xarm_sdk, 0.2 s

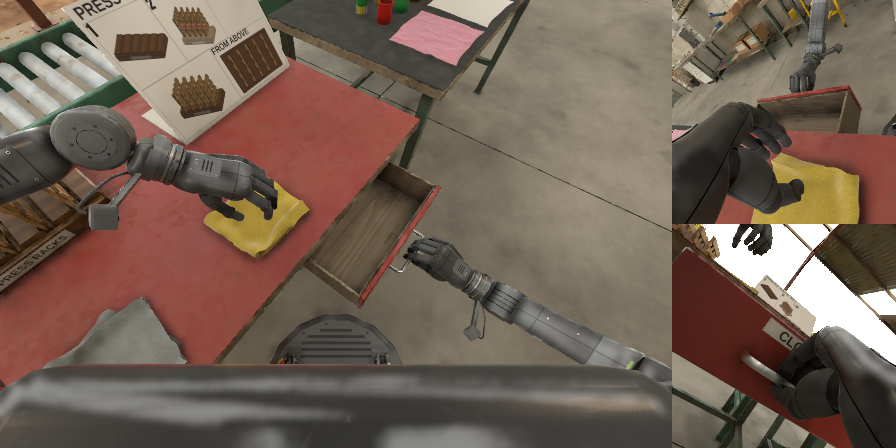R 330 -185 693, 49 66 -58, 33 47 82, 0, tips 15 43 123, 21 52 124, 3 51 123, -12 54 121, -28 56 110. L 333 152 904, 1 -17 -98, -5 98 -17, 39, tips 15 -20 124, 21 -74 125, 4 -74 125, -13 -74 122, -27 -76 109. Base. Head 0 57. Camera 104 2 1307, 46 0 -89, 0 -100 0
right.set_servo_cartesian([330.0, -185.0, 693.0, 125.2, 0.8, 144.0])
right.set_gripper_position(0)
right.move_thumb(15.2, 42.9, 123.0)
right.move_index(20.8, 52.4, 124.4)
right.move_middle(2.9, 50.6, 123.5)
right.move_ring(-12.3, 54.5, 121.3)
right.move_little(-28.4, 56.0, 109.9)
left.set_servo_cartesian([333.4, 151.8, 904.2, -169.9, -0.1, -176.9])
left.set_gripper_position(341)
left.move_thumb(15.0, -20.2, 124.1)
left.move_index(21.2, -73.8, 125.0)
left.move_middle(4.1, -73.7, 125.0)
left.move_ring(-12.6, -73.6, 122.0)
left.move_little(-27.3, -75.7, 109.0)
base.move(0.0, 0.0, 0.0)
head.move(0.1, 57.4)

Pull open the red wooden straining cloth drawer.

right.set_servo_cartesian([324.3, -194.4, 695.3, 125.1, 0.0, 143.9])
right.move_thumb(21.5, 81.1, 98.7)
right.move_index(19.2, 31.2, 113.3)
right.move_middle(5.0, 43.0, 118.9)
right.move_ring(-11.7, 49.7, 119.2)
right.move_little(-27.1, 50.5, 108.3)
left.set_servo_cartesian([333.2, 151.7, 904.3, -170.0, -0.1, -176.9])
left.set_gripper_position(344)
left.move_thumb(15.0, -19.6, 124.2)
left.move_index(21.0, -74.0, 125.0)
left.move_middle(3.7, -73.5, 125.2)
left.move_ring(-12.6, -73.8, 122.1)
left.move_little(-27.2, -75.8, 108.9)
base.move(0.0, 0.2, 0.0)
head.move(0.2, 57.3)
